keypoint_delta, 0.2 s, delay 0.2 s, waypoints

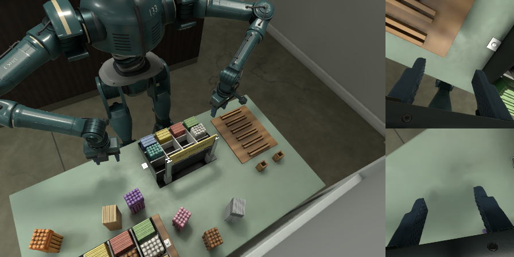R -233 846 389, 0 100 0, 97 0 24, 60. L 204 837 651, 0 100 1, -72 0 -70, 60. Base. Camera 957, 9 83 54, 99 -10 0

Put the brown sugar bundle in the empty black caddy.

R501500500 L500500501500500498500500498 B502469566
